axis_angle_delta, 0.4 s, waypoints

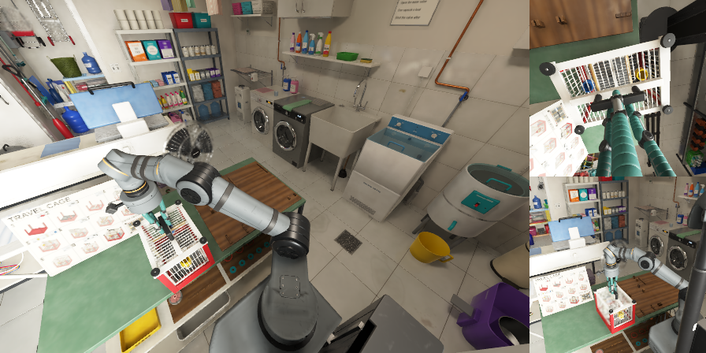R 552 186 255, 1 0 -100, -84 -54 0, 27. Base. Camera 3 115 847, 59 -47 -66, -62 -78 0

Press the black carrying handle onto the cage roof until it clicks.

position: 0.1 0.1 0.3; rotation: -0.15 0.99 -0.04 0.4; gripper: 0.1
base: 0.0 0.0 0.0
